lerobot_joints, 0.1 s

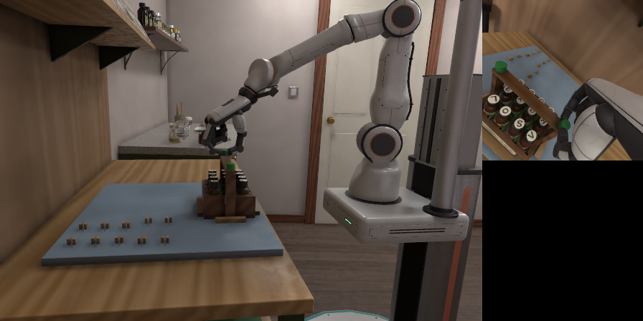R joints 17 -9 127 24 37 -60, 536 -55 152, 1 2 -100, 98 18 1, 6, tips 21 46 154, 26 82 156, 9 64 89, -15 61 80, -31 59 72. Torso joints 484. Base. Camera 626 1004 365, -13 -97 -21, -99 13 2
{"j1.pos": 16.8, "j2.pos": -9.3, "j3.pos": 127.3, "j4.pos": 23.5, "j5.pos": 37.4, "j6.pos": -60.4, "grip.pos": 4, "thumb_x.pos": 20.8, "thumb_y.pos": 46.1, "thumb_z.pos": 153.8, "index_x.pos": 26.0, "index_y.pos": 82.2, "index_z.pos": 155.7, "middle_x.pos": 9.3, "middle_y.pos": 64.3, "middle_z.pos": 89.4, "ring_x.pos": -14.7, "ring_y.pos": 60.9, "ring_z.pos": 79.6, "little_x.pos": -31.0, "little_y.pos": 59.1, "little_z.pos": 72.5, "t1.pos": 483.6, "forward.pos": 0.0, "left.pos": 0.0, "turn_left.pos": 0.0}

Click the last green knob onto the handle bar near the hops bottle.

{"j1.pos": 16.5, "j2.pos": -9.1, "j3.pos": 127.2, "j4.pos": 22.2, "j5.pos": 36.9, "j6.pos": -58.8, "grip.pos": 0, "thumb_x.pos": 26.5, "thumb_y.pos": 65.9, "thumb_z.pos": 145.6, "index_x.pos": 28.9, "index_y.pos": 65.4, "index_z.pos": 147.3, "middle_x.pos": 9.3, "middle_y.pos": 64.3, "middle_z.pos": 89.5, "ring_x.pos": -14.3, "ring_y.pos": 60.8, "ring_z.pos": 79.7, "little_x.pos": -30.3, "little_y.pos": 59.0, "little_z.pos": 72.6, "t1.pos": 483.5, "forward.pos": 0.0, "left.pos": 0.0, "turn_left.pos": 0.0}
